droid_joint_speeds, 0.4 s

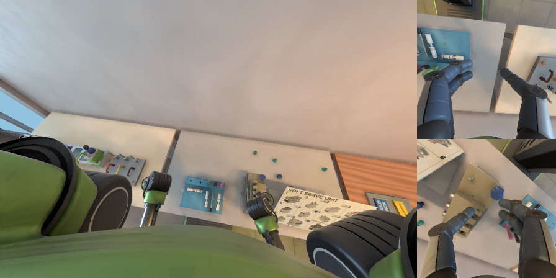R joints -26 -44 130 -41 -78 -98, 220 -233 194, 1 -1 -100, -63 78 -2, 42, tips 0 -30 146, 12 29 146, -12 29 146. L joints 2 -43 137 -40 -92 -94, 196 295 238, 0 0 -100, 0 100 0, 48, tips 0 33 145, 12 -32 146, -12 -32 147. Torso joints 838. Base. Camera 95 11 1022, 50 8 -86, 16 -99 0

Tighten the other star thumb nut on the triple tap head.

[-0.24, -0.05, -0.32, -0.06, 0.50, -0.03, 0.66, 0.000, 0.000, 0.000, 0.000, 0.000, 0.000, 0.000, 0.000, 0.000, 0.01, 0.00, 0.00, 0.00, 0.01, -0.01, 0.62, 0.000, 0.000, 0.000, 0.000, 0.000, 0.000, 0.000, 0.000, 0.000, 0.000, 0.000, 0.000, 0.000]
